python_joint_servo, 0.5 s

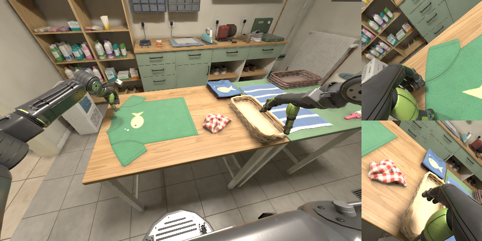R joints 36 125 -37 127 104 -42 19, 343 -426 154, 0 0 -100, 100 0 0, 96, tips 15 -12 123, 21 106 124, 4 106 125, -13 107 122, -28 104 102. L joints 85 31 -80 62 63 -63 35, 688 221 60, 0 0 -100, -100 0 0, 49, tips 15 -15 125, 21 -78 125, 4 -79 125, -12 -80 122, -28 -82 109. Torso joints 300. Base. Head -12 45. Camera 101 -18 471, 69 -15 -71, -21 -98 0
right.servo_j([0.624, 2.179, -0.640, 2.210, 1.810, -0.726, 0.330])
right.gripper.move(0.096)
right.move_thumb(0.015, -0.012, 0.123)
right.move_index(0.021, 0.106, 0.124)
right.move_middle(0.004, 0.106, 0.125)
right.move_ring(-0.013, 0.107, 0.122)
right.move_little(-0.028, 0.104, 0.102)
left.servo_j([1.480, 0.548, -1.395, 1.091, 1.092, -1.097, 0.604])
left.gripper.move(0.049)
left.move_thumb(0.015, -0.015, 0.125)
left.move_index(0.021, -0.078, 0.125)
left.move_middle(0.004, -0.079, 0.125)
left.move_ring(-0.012, -0.080, 0.122)
left.move_little(-0.028, -0.082, 0.109)
torso.move(0.300)
base.move(0.000, 0.000, 0.000)
head.move(-0.209, 0.785)

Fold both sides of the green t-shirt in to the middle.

right.servo_j([0.624, 2.179, -0.641, 2.211, 1.808, -0.725, 0.331])
left.servo_j([1.465, 0.543, -1.382, 1.073, 1.081, -1.084, 0.593])
left.gripper.move(0.050)
left.move_thumb(0.015, -0.015, 0.124)
left.move_index(0.021, -0.080, 0.125)
torso.move(0.301)
